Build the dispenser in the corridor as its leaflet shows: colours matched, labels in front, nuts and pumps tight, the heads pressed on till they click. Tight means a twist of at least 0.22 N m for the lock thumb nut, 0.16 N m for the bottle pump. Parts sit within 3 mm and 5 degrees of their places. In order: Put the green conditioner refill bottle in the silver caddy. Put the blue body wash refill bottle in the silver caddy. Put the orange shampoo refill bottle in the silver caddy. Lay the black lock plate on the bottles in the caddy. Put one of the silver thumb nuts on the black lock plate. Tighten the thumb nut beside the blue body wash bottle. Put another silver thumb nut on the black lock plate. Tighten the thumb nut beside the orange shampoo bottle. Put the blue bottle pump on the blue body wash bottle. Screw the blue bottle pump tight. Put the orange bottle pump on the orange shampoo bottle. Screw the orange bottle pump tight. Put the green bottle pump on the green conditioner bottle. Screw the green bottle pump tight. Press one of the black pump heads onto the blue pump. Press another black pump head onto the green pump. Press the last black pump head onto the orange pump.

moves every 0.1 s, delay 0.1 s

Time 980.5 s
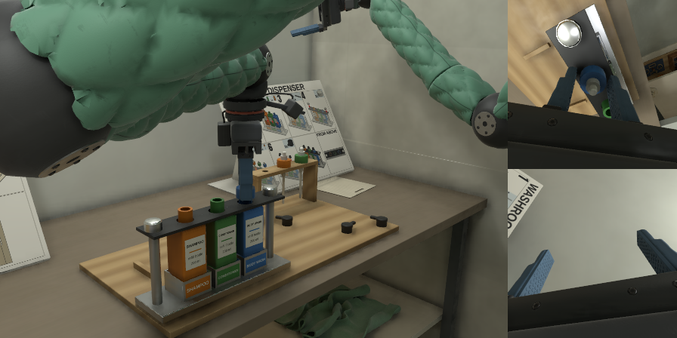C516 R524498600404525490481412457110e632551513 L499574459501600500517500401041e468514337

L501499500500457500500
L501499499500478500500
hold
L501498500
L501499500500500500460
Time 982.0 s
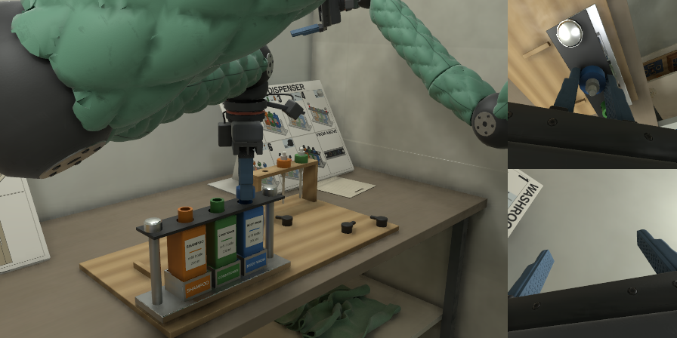C516 R524498600404525490481412457110e632551513 L499574459500600499499499400032e467512337

L501499500501555500500
L502499500500556500500e491484509
L502499500500555500500
L501499500500556500500
L501499500500556499500e492485509
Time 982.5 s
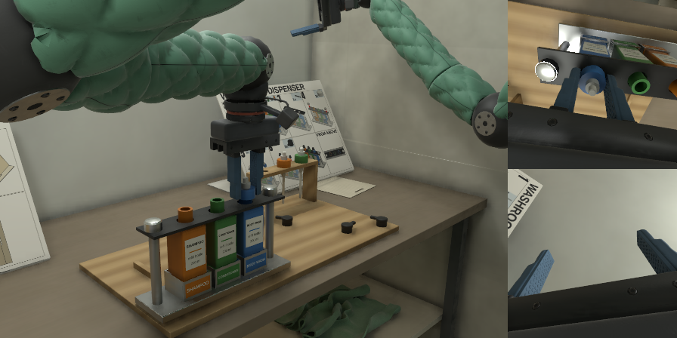C516 R524497600404525490481412457110e632550513 L499574459500600500416500445032e462503340

L502499500500556499500
L502499500500555500500
L502499500501556500500
L501499500500555500500e493485510
L501499500500556500500
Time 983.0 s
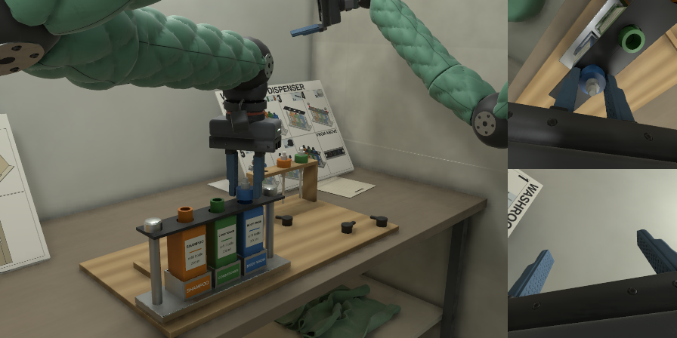C516 R524498600404525490481412457110e632550513 L499574459500600500408500539032e458495342

L501499500500555500500
L502499500500555500500
L501499499500555499500e495486511
L501499499501556500500
L501499500501555500500
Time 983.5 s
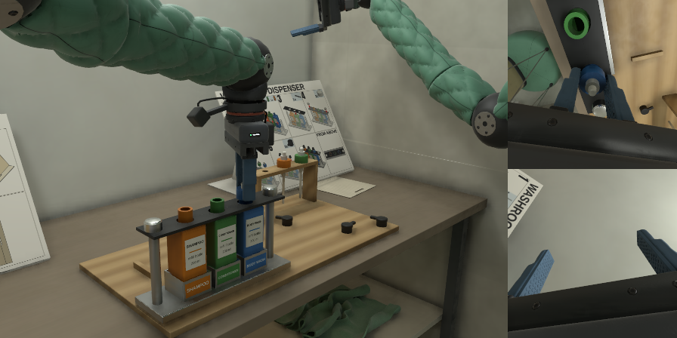C516 R524498600404525490481412457110e632550513 L499574459500600499482501598032e455488345

L502499500500555500500
L501499500500555500500e496488513
L501499500500556500500
L502499500500556500500
L502499500500555500500e496486512
